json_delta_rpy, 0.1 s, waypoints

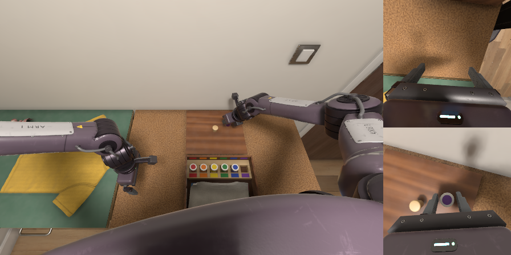R 597 -331 44, 42 5 -91, 13 -99 0, 44. L 371 139 137, 0 0 -100, -97 23 0, 110. Base. Camera 125 -17 799, 53 -12 -84, -23 -97 0

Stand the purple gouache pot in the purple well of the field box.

{"right": {"position": {"x": -0.2, "y": 0.5, "z": 0.4}, "grip": 0.38}, "left": {"position": {"x": 0.2, "y": 0.7, "z": -0.2}}, "base": {"forward": -0.3, "left": 0.3, "turn_left": 0.0}}
